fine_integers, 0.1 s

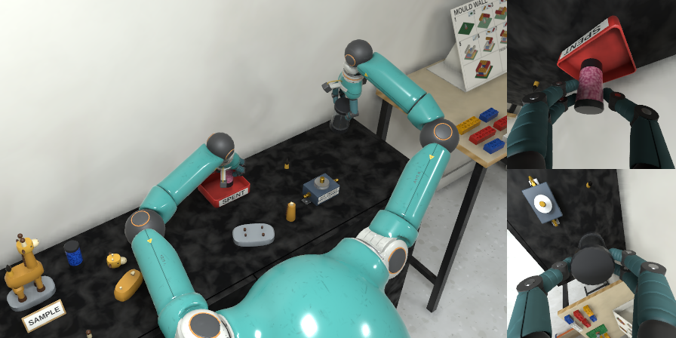R 506 -511 257, 25 -16 -95, 92 -26 29, 46, tips 0 -32 145, 12 32 147, -12 32 147. L 619 -169 104, 43 -34 -84, 61 79 -1, 31, tips 0 23 145, 12 -25 147, -12 -24 146. Base. Camera -506 548 1299, 60 -44 -67, -58 -82 1
50623,-51068,25746,22866,17091,1598,4630,0,-3184,14511,1151,3159,14664,-1152,3155,14658,61929,-16923,10442,8346,24450,-2574,3074,0,2299,14534,1152,-2536,14672,-1151,-2434,14649,0,0,0

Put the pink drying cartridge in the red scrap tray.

50630,-51047,25776,22863,17090,1598,3168,0,-588,13689,1151,1090,14133,-1152,1090,14132,62855,-16334,8725,8383,24717,-2679,1611,0,1205,14185,1151,-1663,14492,-1151,-1716,14496,-3,-4,1
